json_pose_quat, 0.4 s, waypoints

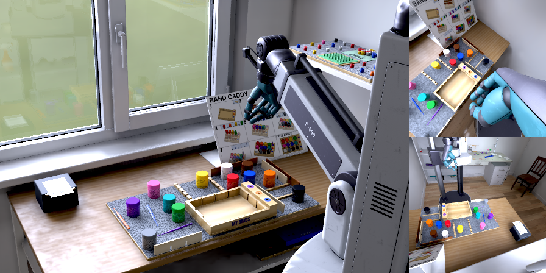R 551 -184 396, 28 49 -83, -7 -85 -53, 4, tips 16 38 120, 23 57 122, 6 58 122, -8 31 77, -18 32 69. Base. Camera -392 952 1000, 64 -65 -41, -70 -71 3
{"arm": {"position": [0.551, -0.184, 0.396], "rotation": [0.266, -0.953, 0.072, -0.128], "gripper": 0.004, "thumb": [0.016, 0.038, 0.120], "index": [0.023, 0.057, 0.122], "middle": [0.006, 0.058, 0.122], "ring": [-0.008, 0.031, 0.077], "little": [-0.018, 0.032, 0.069]}, "base": [0.000, 0.000, 0.000]}

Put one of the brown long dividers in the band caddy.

{"arm": {"position": [0.547, -0.197, 0.378], "rotation": [0.272, -0.946, 0.118, -0.131], "gripper": 0.013, "thumb": [0.015, 0.033, 0.122], "index": [0.024, 0.061, 0.123], "middle": [0.006, 0.062, 0.123], "ring": [-0.008, 0.031, 0.078], "little": [-0.018, 0.033, 0.071]}}
